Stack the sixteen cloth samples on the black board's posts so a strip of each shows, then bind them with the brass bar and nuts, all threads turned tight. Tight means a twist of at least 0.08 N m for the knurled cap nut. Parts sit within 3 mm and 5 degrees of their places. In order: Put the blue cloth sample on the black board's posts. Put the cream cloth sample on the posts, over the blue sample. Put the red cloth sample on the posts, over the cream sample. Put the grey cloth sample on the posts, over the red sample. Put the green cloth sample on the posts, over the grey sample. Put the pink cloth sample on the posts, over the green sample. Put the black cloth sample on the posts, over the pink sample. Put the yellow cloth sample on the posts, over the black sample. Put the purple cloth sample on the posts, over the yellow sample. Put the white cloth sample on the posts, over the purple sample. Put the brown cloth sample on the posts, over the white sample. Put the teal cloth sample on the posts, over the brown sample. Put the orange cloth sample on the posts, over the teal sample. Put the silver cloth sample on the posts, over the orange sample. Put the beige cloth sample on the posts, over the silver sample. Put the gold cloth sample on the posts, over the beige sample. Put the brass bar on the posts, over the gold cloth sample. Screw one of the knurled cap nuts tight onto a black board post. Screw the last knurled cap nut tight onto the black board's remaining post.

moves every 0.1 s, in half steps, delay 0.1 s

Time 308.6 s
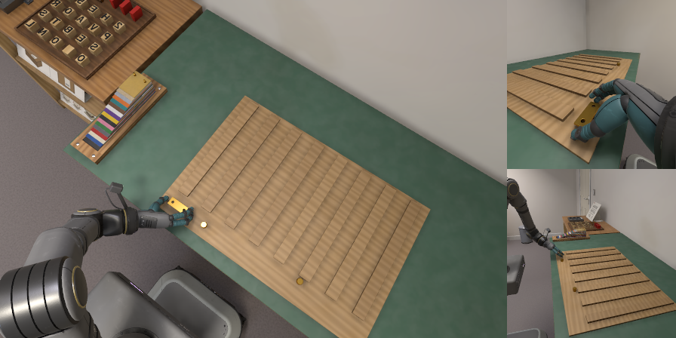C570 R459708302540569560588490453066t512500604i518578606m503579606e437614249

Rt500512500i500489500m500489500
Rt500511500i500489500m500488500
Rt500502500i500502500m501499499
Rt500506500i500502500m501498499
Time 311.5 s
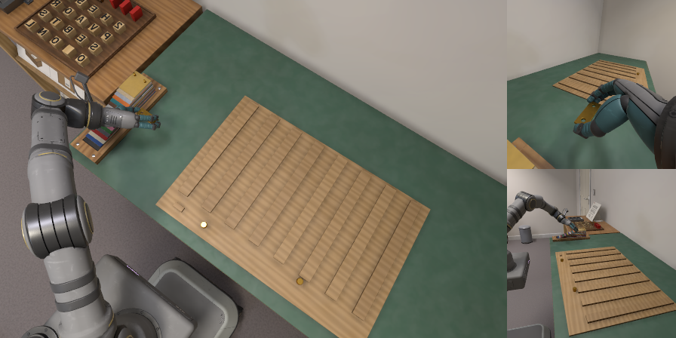C570 R437686360539574554587489452049t513508604i518566605m503574605e428632275

B532544500
B527537500
B519526500
B510513500
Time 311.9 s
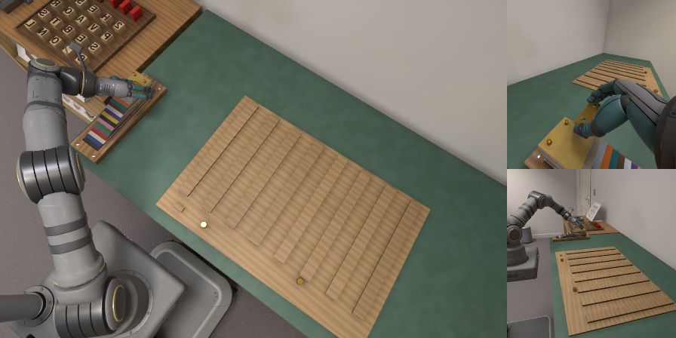C570 R431687380539574554587489452049t513508604i518566605m503574605e421631296

Rt499507500
hold
hold
hold
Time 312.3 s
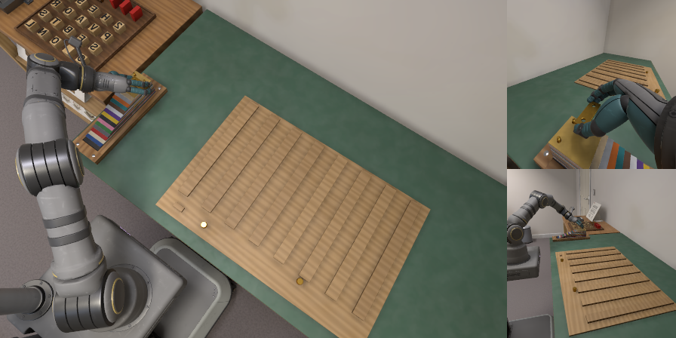C570 R430686382539574554587489452049t513508604i518566605m503574605e420631300

hold
hold
R499500513503500499500
R494502529505498496500
R489506540508498495500
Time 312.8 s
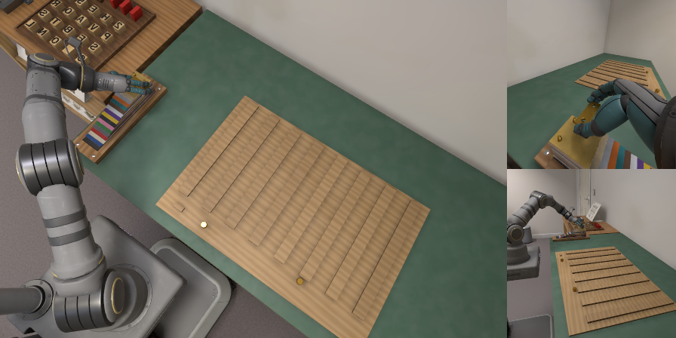C570 R430686383539574555587489452049t512508604i518566605m503574605e419634301

R489506540508498495500
R492506532507498497500
R495508523
R499510513
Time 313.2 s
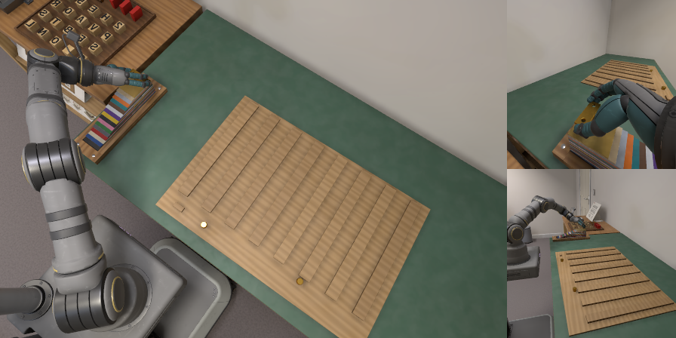C570 R428687390541571557587489452049t512508604i518566605m503574605e416639304

R501512506
R502508501
hold
hold
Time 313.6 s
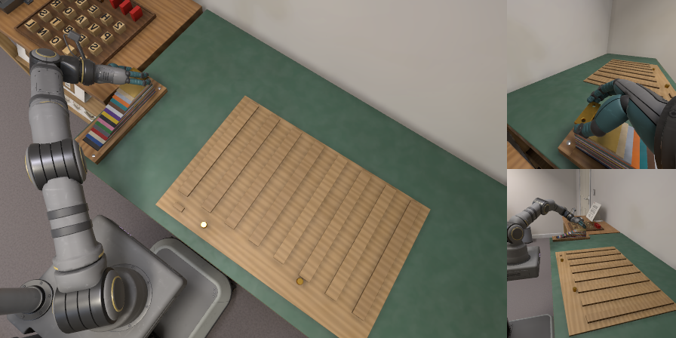C570 R428689392541570558587489453049t512508604i518566605m503574605e416642305

R501500498
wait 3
R503502499
R503506499
R503510499
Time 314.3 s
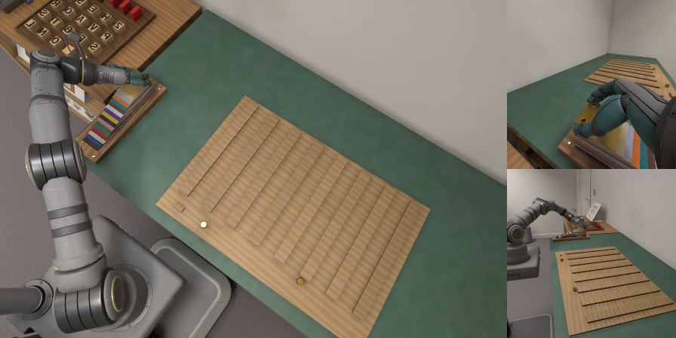C570 R428690391541570558587489453049t512508604i518566605m503574605e416642305

R502510501
R502508501
hold
hold
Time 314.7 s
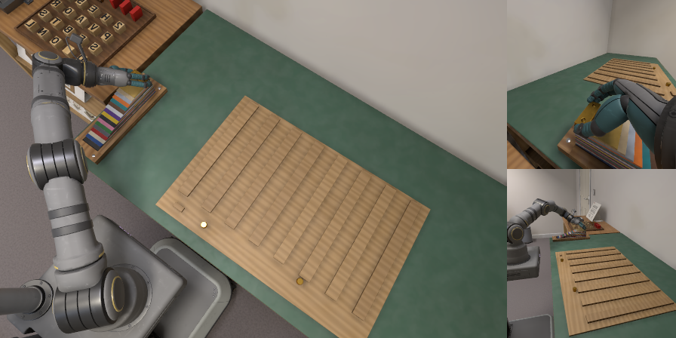C570 R428692392541570558587489453049t512508604i518566605m503574605e415643306

R500500500
R499502497
hold
R502500497
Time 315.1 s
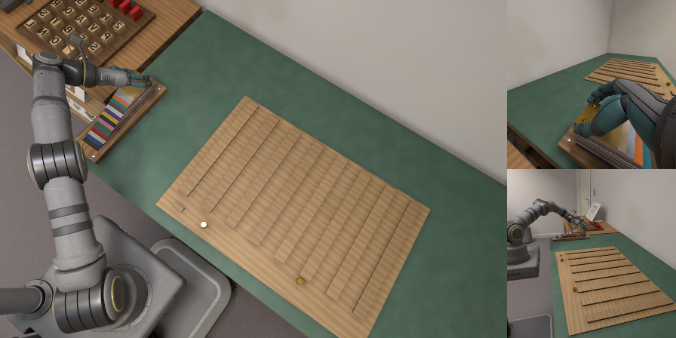C570 R427692392541570558587489453049t512508604i518566605m503574605e415644306

R506500499
hold
R503500499
hold
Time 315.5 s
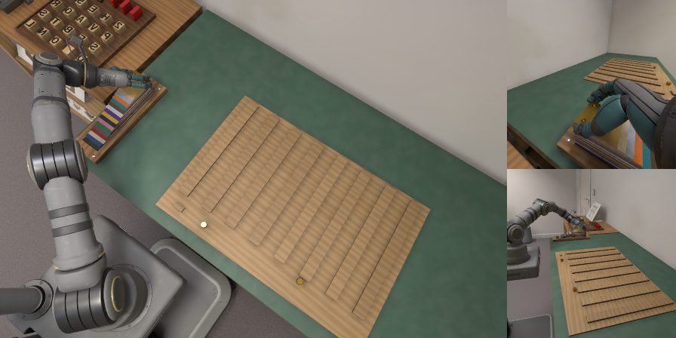C570 R428692392541570558587489453050t512508604i518566605m503574605e416643306

hold
Rt499506500m501494500
Rt500502500m500497500
Rt500499500m500501500
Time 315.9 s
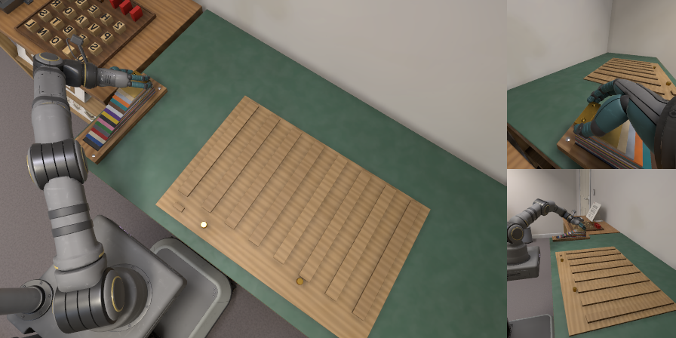C570 R428692391541570558587489453050t512508604i518566605m503574605e416643306

Rt500499500i500501500
Rt500498500i500503500m500502500
Rt500498500i500504500m500502500
Rt500495500i500506500m500505500
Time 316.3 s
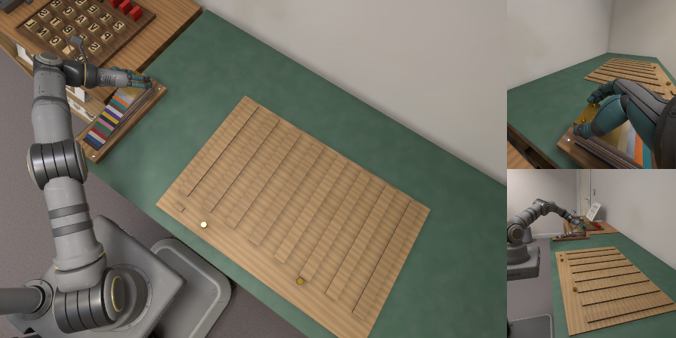C570 R428692391541570558587489453053t512506604i518567605m503576605e416643306

Ri500509500
Rm500502500
Rm500498500
hold
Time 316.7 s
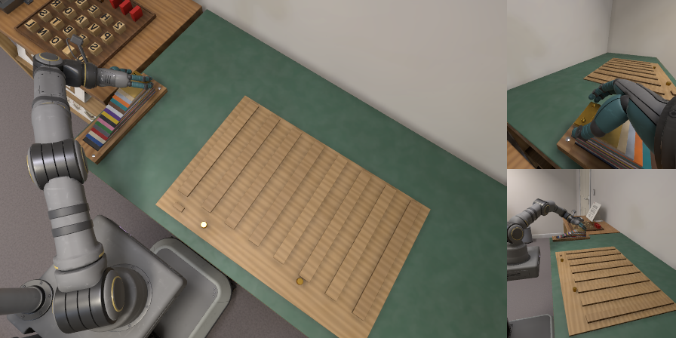C570 R428692391541570558587489453064t512502604i518576605m503580605e416643306

R503484499
R505464496
R523446479
R544440456
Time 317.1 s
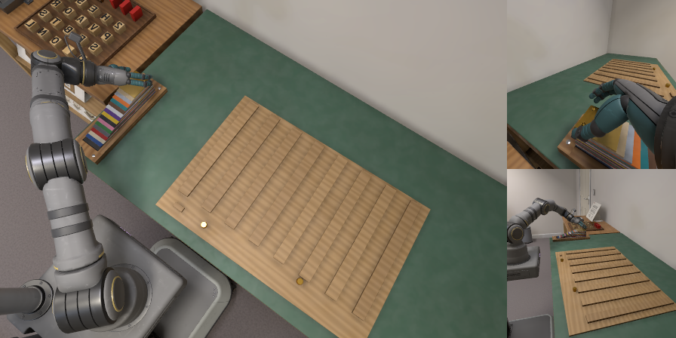C570 R428689391541570558587489453064t512502604i518577605m503578605e416642305

R567450433
R578466419500500500500
R585482412
R589492409
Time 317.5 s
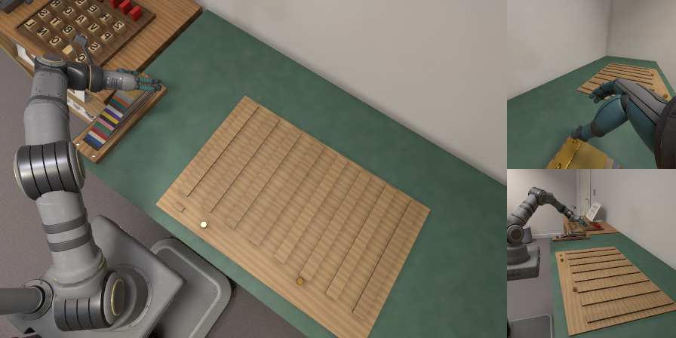C570 R439681380540570559588489453064t512502604i518577605m503578605e423626297

R589496409
R589496409
R590496408
R590496408
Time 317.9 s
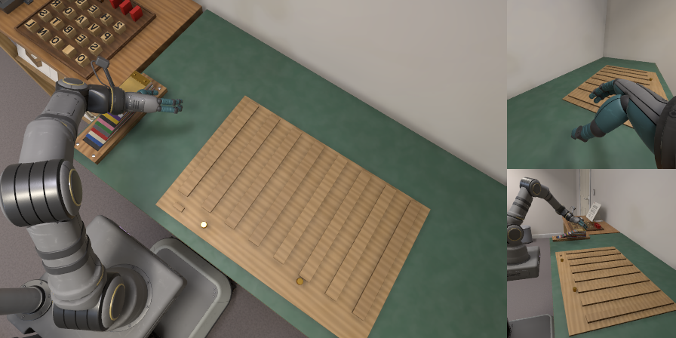C570 R454680364540570559588489453064t512502604i518577605m503578605e430614284

R589498409
R589498409
R591498411
R588496411500502500500
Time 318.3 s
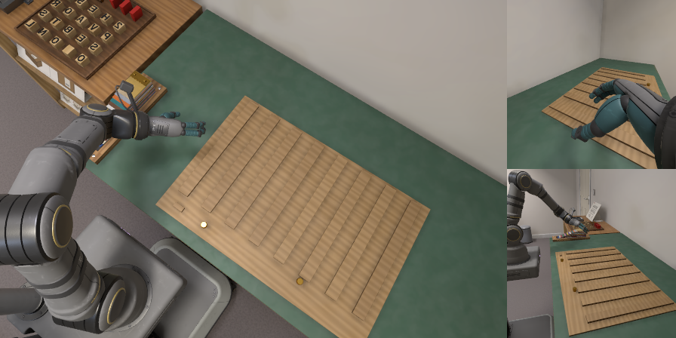C570 R471680346540570559588489453064t512502604i518577605m503578605e432605266

R582496417
R573496425
R551498449
hold
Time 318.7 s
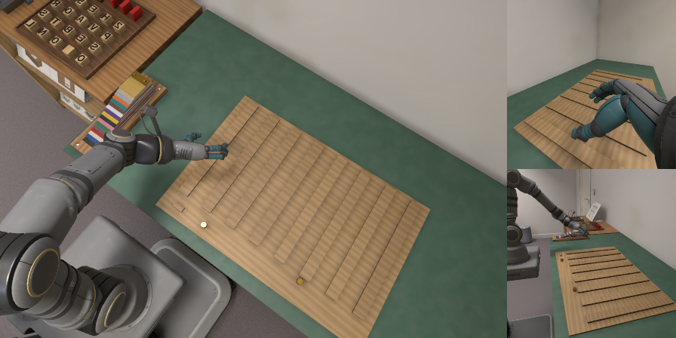C570 R483679334541570559587489453064t512502604i518577605m503578605e431603257

R509500494
hold
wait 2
R502502504497494501500
R506504513492486502500
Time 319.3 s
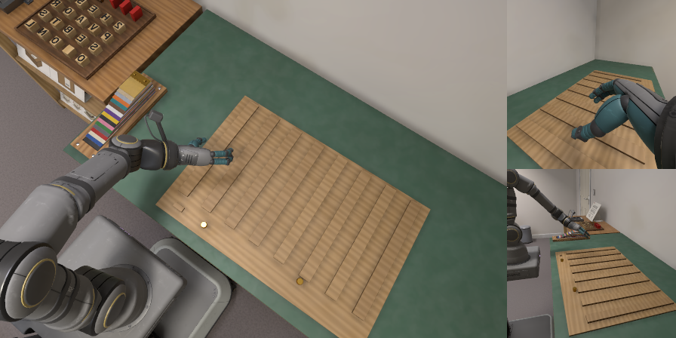C570 R485679332541570559587489453064t512502604i518577605m503578605e431602255

R511508521485474502500
R513512529477460502500
R513516536469444500500
R513518536462430497500
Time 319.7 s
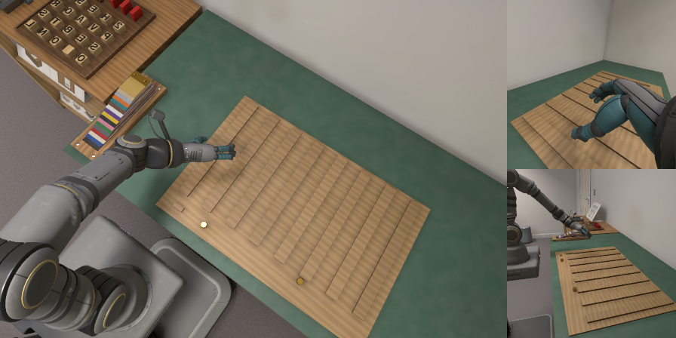C570 R486681335532575558593487466064t512502604i518577605m503578605e432603255

R510520532457416494500
R508522521451404488500
R502524508448392484500
R497524489447384479500
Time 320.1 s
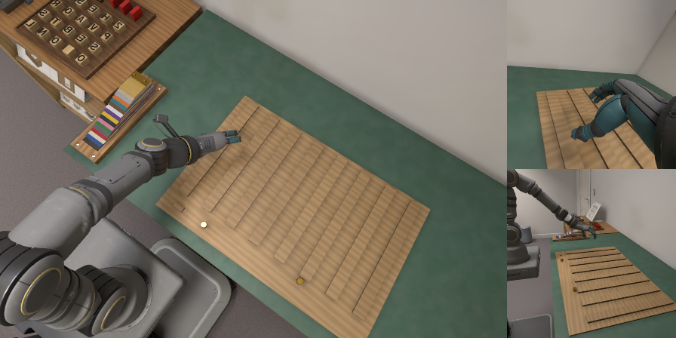C570 R487685341507590544595481524064t512502604i518577605m503578605e434603254

R495524466449376476500
R491524443451372472500
R489524420456370475500
R484522401462370478500
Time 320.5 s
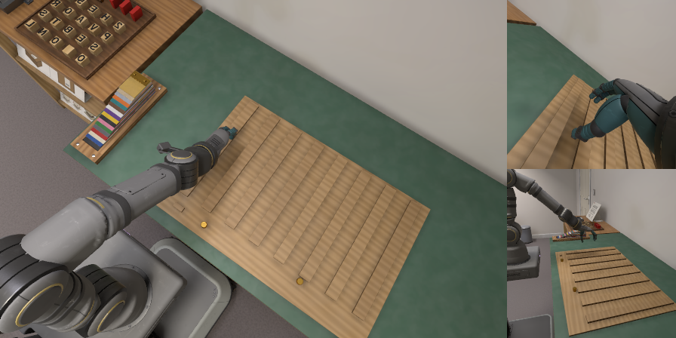C570 R486690336499598519558485580064t512502604i518577605m503578605e435602253

R484518386468374483500
R481510380477380488500
R478504376484388495500
R476496379489400503500
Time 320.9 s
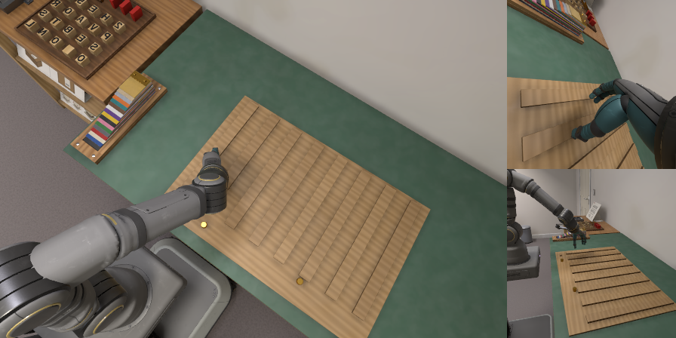C570 R483693317506600500485501599064t512502604i518577605m503578605e436602251

R477492389493412507500
R479488405496428510500
R482486423501444510500
R485488441501458510500
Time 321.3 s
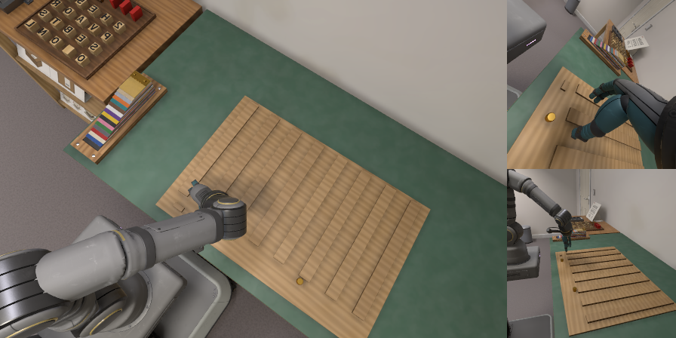C570 R478692297505600499435504576064t512502604i518577605m503578605e437602250

R490492463500474507500
R496496481
R499498494499496502500
hold
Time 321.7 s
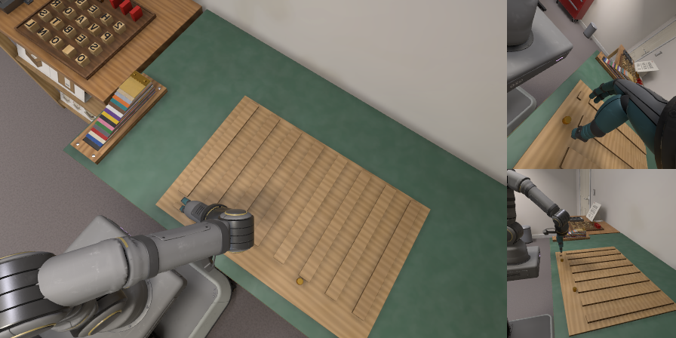C570 R476690289500600500421500562064t512502604i518577605m503578605e437602249

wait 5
R500500500
hold
hold
hold
R502524501t500505500i500493500m500495500
R502546501t500511500i500488500m500490500
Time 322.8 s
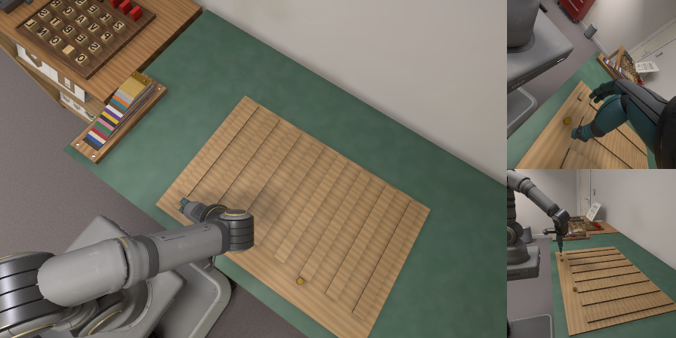C570 R476691289500600500421500561062t512502604i518576605m503577605e438602250

R503564502t500512500i500487500m500488500
R503564502t500511500i500489500m500488500
R502552501t500509500i500495500m500495500
R500538500t500503500i500496500m500494500
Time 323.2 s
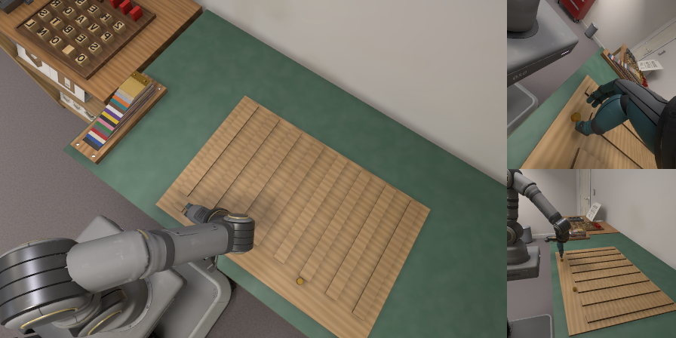C570 R476702289500600500421500561035t512516605i518562605m503563606e444604255

R500528500t500503500
R500524500m500498499
R502520501t501506499i500496500m500498499
R502516501t500501500i500501500m500499500
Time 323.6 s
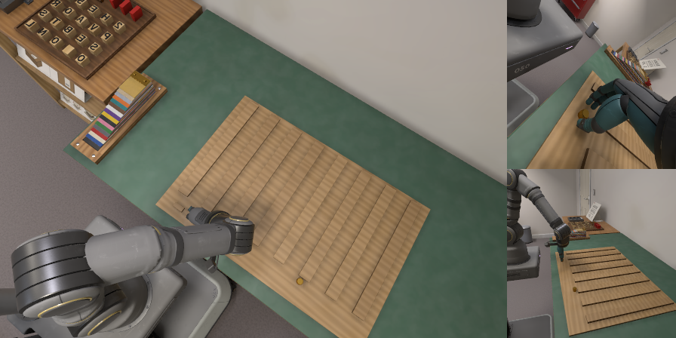C570 R476706289500600500421500561030t512518605i518560605m503560605e446605256

Rt501504499i500498500m500498500
Rt500499500i500501500m500500501
hold
R500500500i500501500m500501500
hold
Rt500502500i500498500m500496499
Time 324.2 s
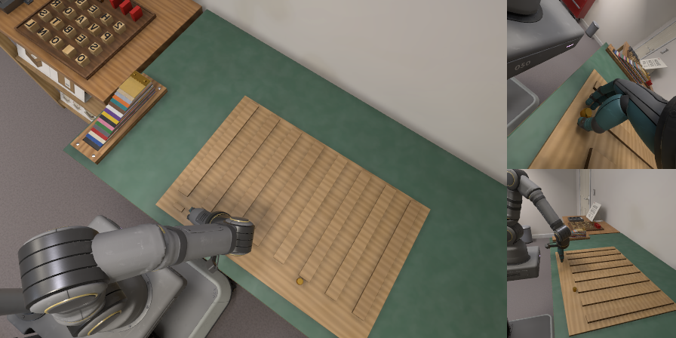C570 R476708289500600500421500562027t513520604i518559605m503560605e447605257

Rt500504500i500496500m500495500
Ri500496500
Rt500503500i500496500m500495500
Rt500503500i500496500m500495500
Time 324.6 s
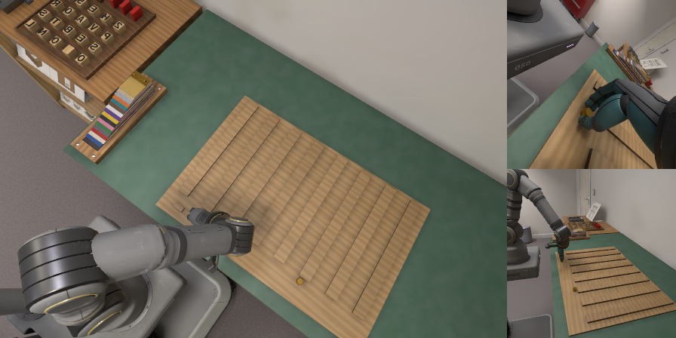C570 R476708289500600500421500561019t513524604i518555605m503554605e447605257

Rt500503500i500496500m500495500
Rt500503500i500496500m500495500
Rt500503500i500496500m500495500
Rt500498500i500496500m501500500
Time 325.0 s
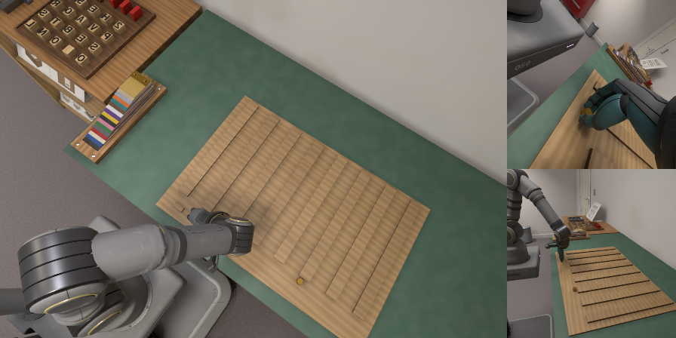C570 R476708289500600500421500561013t513526604i518551605m503550606e447605257

Ri500495500m500501499
Rt500503499i500499499m500498499
Rt500509498i500498499m500496499
R502496501500498500500t500508498i500500499
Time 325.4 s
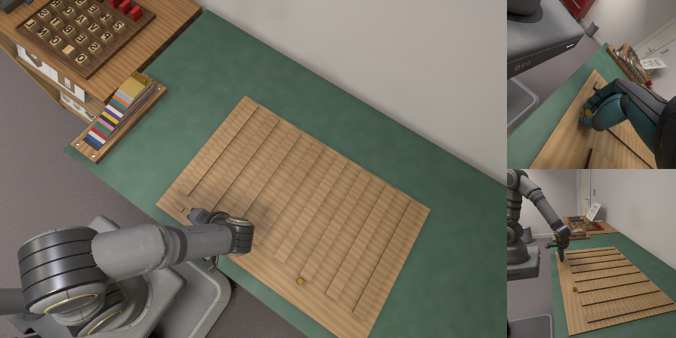C570 R476708289500600500421500561011t513525604i518548605m503549605e447605257

R502478501500494500500t500505499
R501454506500490500500t500505499i500498499
R504428531500478500500t500506499m500496498
R505416560499468502500
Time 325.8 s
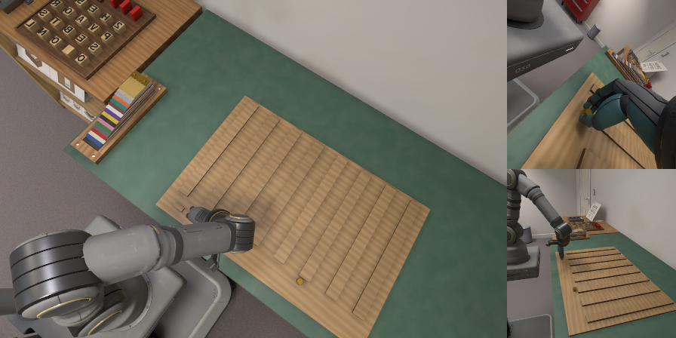C570 R476701290500600500418500557010t513526604i518549605m503549606e444604255

R510426593499460502500
R511444615499458502500t500507498i499497499m501495498
R513464631502456501500t500508498i499496499
R512474637502456501500
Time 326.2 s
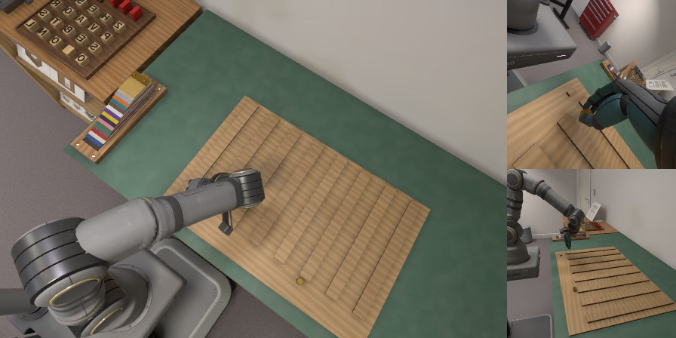C570 R478691306500600499407500537010t513527604i518549605m503549605e446605260

R512478637502456501500
R512480637502458501500
R513480638502458501500
R514484636503458499500
